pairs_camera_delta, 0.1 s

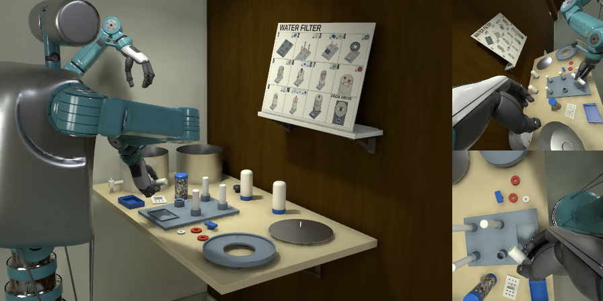R -230 108 1726, 32 28 90, 3 95 -31, 16, tips 14 30 124, 23 61 125, 6 62 125. L -315 -240 1905, -1 97 22, -95 -8 29, 36, tips 15 -21 125, 24 -73 125, 6 -73 126. Base. Camera 618, 1 -97 -23

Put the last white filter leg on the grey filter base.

R: position x=+3 y=-4 z=+3 rotation rx=+1.0 ry=-3.6 rz=-8.6 grip=-15 thumb thumb_x=+2 thumb_y=+13 thumb_z=-4 index index_x=-1 index_y=-7 index_z=-3 middle middle_x=+0 middle_y=-5 middle_z=-2 | L: position x=+0 y=+0 z=+0 thumb thumb_x=+0 thumb_y=+0 thumb_z=+0 index index_x=+0 index_y=+0 index_z=+0 | base forward=+0 left=+0 turn_left=+0.0
